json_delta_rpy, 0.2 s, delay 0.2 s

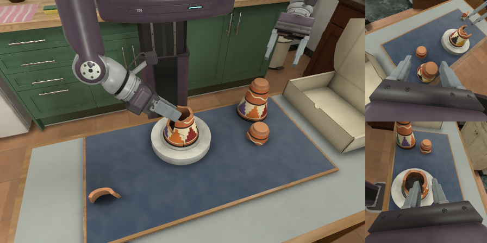R 420 -48 169, 8 74 -67, 94 16 29, 30. L 319 298 234, 56 -45 -69, -62 -78 1, 70. Camera 823 -108 561, -68 15 -72, 20 98 1

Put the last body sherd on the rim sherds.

{"right": {"position": {"x": 9.6, "y": -14.8, "z": -2.2}, "rotation": {"roll": -3.6, "pitch": -7.5, "yaw": 12.6}}, "left": {"position": {"x": 0.5, "y": 0.2, "z": -0.2}}}
